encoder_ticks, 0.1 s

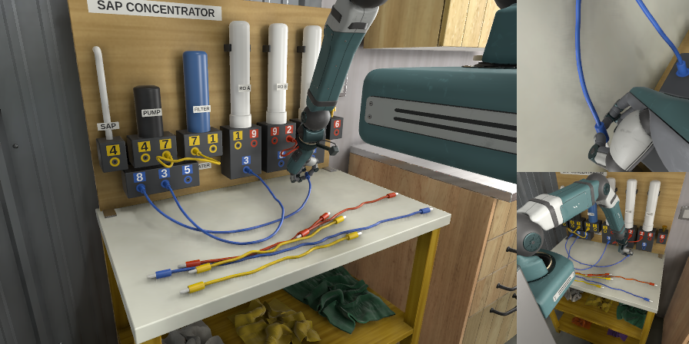R joints 14 76 76 0 -95, 677 -184 42, 27 -68 -68, 41 72 -56, 3, tips 18 34 106, 18 58 108, 7 45 62. Torso joints 877. Camera -136 478 404, 82 -48 -32, -51 -86 1
2202,2911,2907,2047,971,3,18,34,106,18,58,108,7,45,62,877

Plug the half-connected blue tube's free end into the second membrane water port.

2185,2903,2911,2076,887,0,18,42,102,19,50,104,7,45,62,877
